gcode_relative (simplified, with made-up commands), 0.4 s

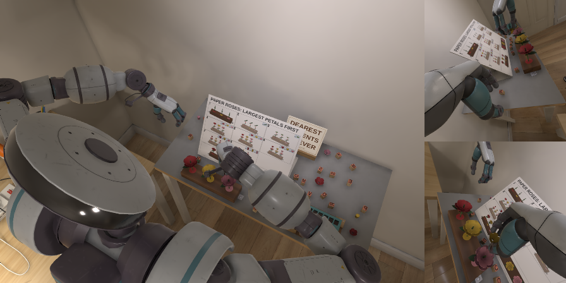R 506 -14 154, 3 1 -100, 78 63 3, 30, tips 21 33 154, 34 82 155, 9 83 154. L 606 324 140, 0 0 -100, -30 95 0, 50, tips 21 -23 153, 34 -94 154, 9 -93 155. Base. Camera -5 -331 1200, 46 33 -82, 49 -87 -8

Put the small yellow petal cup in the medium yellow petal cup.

T1 G91 G1 X-25.7 Y51.9 Z1.4 A0.1 B0.0 C5.0 S27.2
T2 G91 G1 X0.0 Y0.0 Z0.0 A0.0 B0.0 C0.0 S50.2
